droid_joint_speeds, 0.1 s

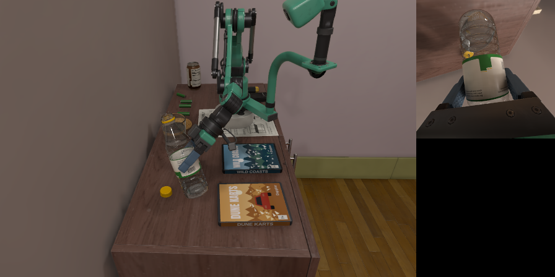R joints -54 33 133 -42 69 89, 338 269 112, 72 -9 -69, 36 90 25, 59. Camera 555 783 527, -41 -74 -54, -86 51 -4

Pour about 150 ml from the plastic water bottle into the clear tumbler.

[-0.11, 0.31, -0.04, -0.21, -0.13, -0.48, 0.27]
